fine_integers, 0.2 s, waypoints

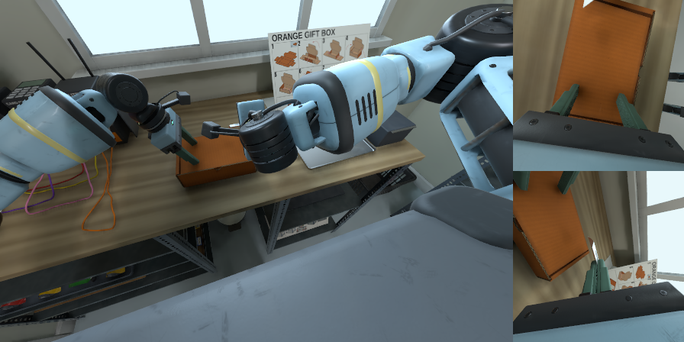R 536 -106 170, 87 -4 -49, 49 -3 87, 0. L 580 47 78, 0 -39 -92, -100 5 -3, 69. Base. Head -18 53. Camera 185 -23 447, 57 -19 -80, -31 -95 0
53554,-10565,16986,16168,15286,8985,0,57951,4690,7819,19533,-20631,4198,6914,0,0,0,-3145,9246

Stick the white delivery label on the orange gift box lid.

54234,-6729,16069,15971,15139,9231,0,57893,4683,6732,19526,-20517,3812,6949,13,-1,0,-3128,9248
